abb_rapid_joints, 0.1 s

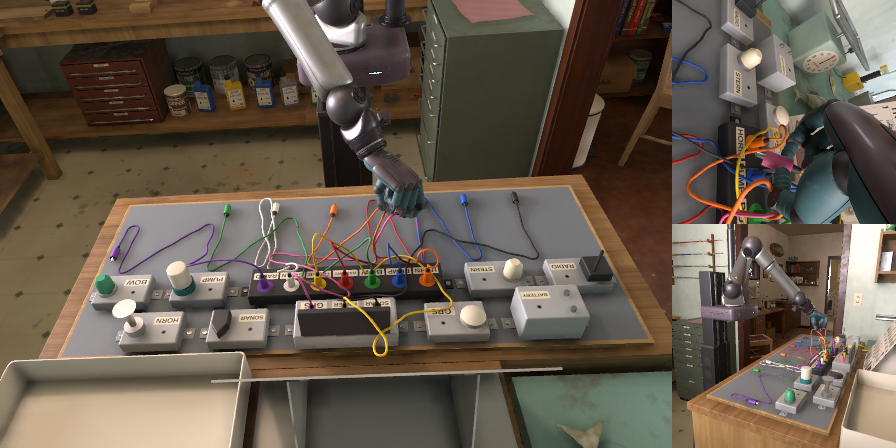R joints 32 55 45 104 21 -2 -98, 603 108 1050, 32 -7 -94, 51 86 11, 2, tips 17 34 106, 18 57 108, 7 45 62, -10 43 55, -22 42 51. Torso joints 862. Base. Camera 1318 32 1708, -73 -5 -68, 0 100 -6
MoveAbsJ [31.9,54.5,45.5,104.0,20.9,-2.1,-98.1], vmax, fine, tool0;
g_MoveTo 2.2;
Set_thumb [17.3,34.1,106.2];
Set_index [18.3,57.2,108.2];
Set_middle [6.7,45.4,62.5];
Set_ring [-10.0,42.8,55.5];
Set_little [-22.2,41.9,50.6];
Set_torso [862.4];
Set_base [0.0,0.0,0.0];

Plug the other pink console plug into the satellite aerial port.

MoveAbsJ [13.1,54.2,35.3,96.2,31.2,-22.5,-98.0], vmax, fine, tool0;
g_MoveTo 0.6;
Set_thumb [19.3,47.8,99.5];
Set_index [21.5,43.9,100.5];
Set_middle [6.7,44.6,63.0];
Set_ring [-10.2,42.7,55.7];
Set_little [-21.6,41.5,50.8];
